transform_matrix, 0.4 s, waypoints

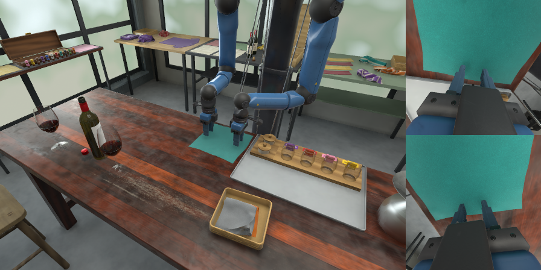R 329 -145 33, 0 0 -100, 100 10 0, 38. L 312 26 34, 0 0 -100, -100 -10 0, 38. Base. Camera 1130 426 724, -64 -49 -59, -60 80 -1
right matrix: -0.099 0.995 0.000 0.329 0.995 0.099 0.002 -0.145 0.002 0.000 -1.000 0.033; gripper: 0.038
left matrix: 0.098 -0.995 -0.005 0.312 -0.995 -0.098 0.000 0.026 0.000 0.005 -1.000 0.034; gripper: 0.038
base: 0.000 0.000 0.000

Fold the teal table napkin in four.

right matrix: -0.101 0.995 0.002 0.329 0.995 0.101 0.002 -0.146 0.002 0.002 -1.000 0.013
left matrix: 0.097 -0.995 -0.003 0.311 -0.995 -0.097 0.000 0.029 0.000 0.003 -1.000 0.013
